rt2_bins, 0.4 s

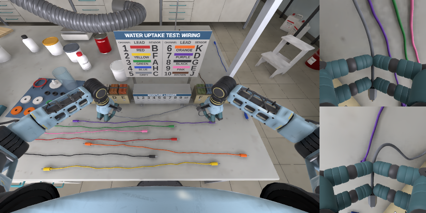R 457 -256 64, 3 -7 -100, 93 37 0, 0, tips 19 -6 109, 19 7 109, -19 8 109, -19 -9 109. L 472 271 39, 3 6 -100, -93 37 0, 0, tips 19 7 109, 19 -7 109, -19 -9 109, -19 8 109. Base. Head 0 56. Camera 125 0 643, 55 0 -83, 0 -100 0

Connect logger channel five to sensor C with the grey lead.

0 127 161 126 126 126 166 255 128 128 128 128 128 128 128 128 128 128 128 128 129 132 126 130 128 96 255 128 128 128 128 128 128 128 128 128 128 128 128 128 128 128 128 128
